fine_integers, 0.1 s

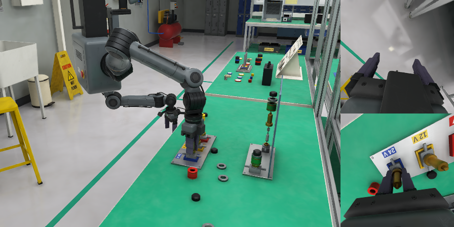R 178 -689 852, 0 0 -100, 88 48 0, 27. L 461 41 564, 0 0 -100, 0 -100 0, 94. Base. Camera -407 -1630 1468, 42 82 -39, 89 -46 0
17813,-68855,85201,-16010,-26980,-33,2663,46139,4092,56431,31412,-2,-3,9400,0,0,0

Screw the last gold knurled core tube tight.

17816,-68841,85132,-16252,-26830,-32,4198,46150,4104,56436,31416,-2,0,9400,2,-2,1
